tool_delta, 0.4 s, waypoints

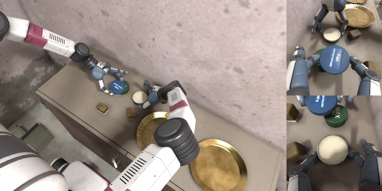R 25 818 500, -56 77 31, 44 -4 90, 68, tips 0 -47 145, 23 77 145, 0 39 146, -23 88 140. L -113 768 543, 67 68 -29, -42 3 -91, 75, tips 0 48 145, 23 -85 142, 0 -44 147, -23 -81 144. Camera 837, 3 84 54, 100 -3 0

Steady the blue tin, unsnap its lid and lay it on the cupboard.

R499499501501500501485t500517499i500500500m500477495r500494503 L438524450501478503485t500483499i500497498m500525496r500500500
